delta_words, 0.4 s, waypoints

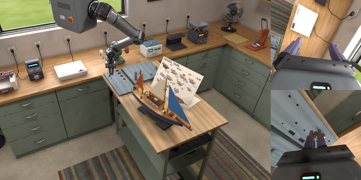R -219 1154 1763, 0 100 1, -100 0 5, 14. L -630 778 2137, -24 94 -25, -66 3 75, 94. Base. Camera 1237, 0 61 79, 100 0 0

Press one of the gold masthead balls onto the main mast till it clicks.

R right 84 up 78 near 99 ccw 3 close 13 L right 0 tipaway 0 B500500500
